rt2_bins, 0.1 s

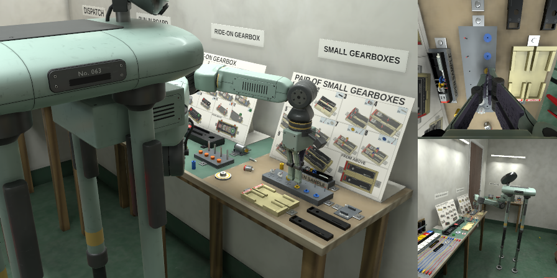R 644 -71 55, 0 0 -100, -100 1 0, 0. Base. Camera -285 -774 628, 60 71 -37, 76 -65 -1

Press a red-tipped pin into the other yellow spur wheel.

0 128 128 127 128 128 128 255 128 128 128
